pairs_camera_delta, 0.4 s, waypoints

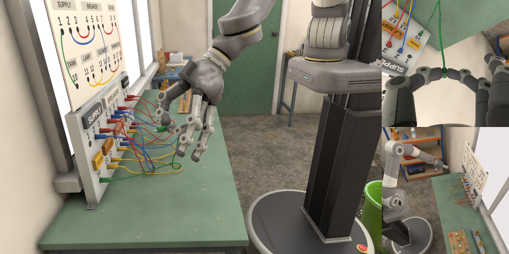R -54 2 585, -59 80 10, 61 52 -59, 5, tips 0 -17 159, 30 89 178, 0 12 162, -30 90 178. Camera 479, -4 -91 -41

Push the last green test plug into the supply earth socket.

position x=-64 y=-7 z=+24 rotation rx=+4.6 ry=+20.3 rz=+6.8 grip=-5 thumb thumb_x=+0 thumb_y=+11 thumb_z=-7 index index_x=+0 index_y=+4 index_z=-1 middle middle_x=+0 middle_y=-19 middle_z=-12 ring ring_x=+0 ring_y=+3 ring_z=-1
